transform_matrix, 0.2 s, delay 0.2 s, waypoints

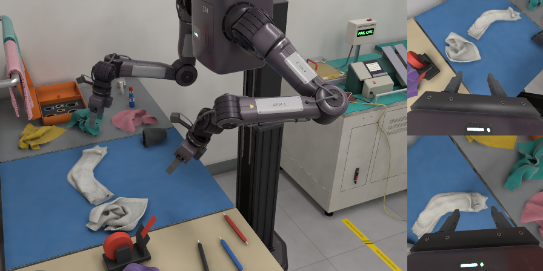R 483 -232 924, 25 -11 -96, -55 -83 -5, 73. L 344 250 976, 40 -40 -82, -71 -71 0, 59. Base. Camera 734 1333 1744, -36 -79 -50, -91 41 -1
right matrix: 0.795 -0.551 0.253 0.483 -0.544 -0.833 -0.106 -0.232 0.269 -0.054 -0.962 0.924; gripper: 0.073
left matrix: 0.582 -0.706 0.404 0.344 -0.580 -0.708 -0.402 0.250 0.570 -0.001 -0.822 0.976; gripper: 0.059
base: 0.000 0.000 0.000

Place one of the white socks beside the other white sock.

right matrix: 0.758 -0.601 0.253 0.497 -0.588 -0.798 -0.131 -0.232 0.281 -0.050 -0.959 0.927; gripper: 0.068
left matrix: 0.581 -0.701 0.414 0.343 -0.573 -0.713 -0.404 0.250 0.578 -0.003 -0.816 0.976
